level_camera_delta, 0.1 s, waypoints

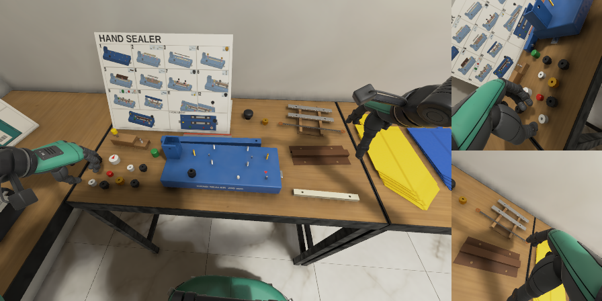R 324 359 325, 0 100 1, 25 -1 97, 96, tips 15 -12 123, 23 106 124, 6 106 125, -10 40 66, -21 39 60. L -386 440 269, -16 98 12, -57 1 -82, 29, tips 15 -25 124, 24 -69 125, 6 -68 125, -10 -40 66, -22 -39 60. Base. Head 4 43. Camera 494, -1 79 62, 100 1 0

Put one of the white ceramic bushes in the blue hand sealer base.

R499499501500499500500t500500500i500500500r500500500l501500501 L498517500500501500499t500500500i500500500m500500500r500500500l501501500 B500500500 E500499
